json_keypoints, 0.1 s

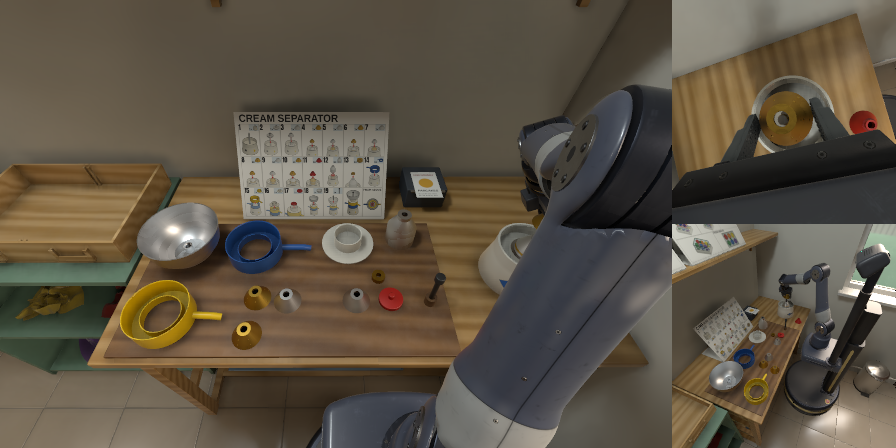R 457 -298 202, 0 -49 -87, -100 0 0, 64. Base. Head 0 48. Camera 20 153 680, 67 0 -74, 0 -100 0
{"arm": {"points": [456.9, -239.1, 306.2, 499.3, -298.1, 201.7, 415.1, -297.9, 201.4]}, "base": [0.0, 0.0, 0.000], "head": [0.003, 0.837]}

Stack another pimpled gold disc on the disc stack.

{"arm": {"points": [457.4, -238.0, 293.8, 496.9, -297.0, 189.3, 418.5, -296.9, 189.1]}, "head": [0.004, 0.837]}
